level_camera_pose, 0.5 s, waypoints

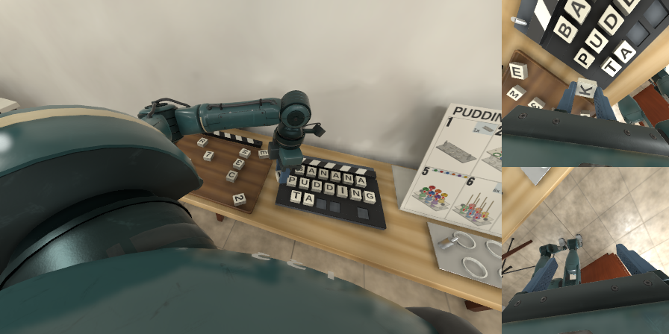R 409 263 -94, 0 100 0, 71 1 -71, 110. L 88 428 369, -2 100 1, 14 1 -99, 33. Base. Head 45 47. Camera 509, 0 74 68, 100 0 0
R602566226500600500571501429110 L522607342498600501514501401033 B500500500 E500500

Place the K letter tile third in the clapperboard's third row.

L548611329498600502477501403028
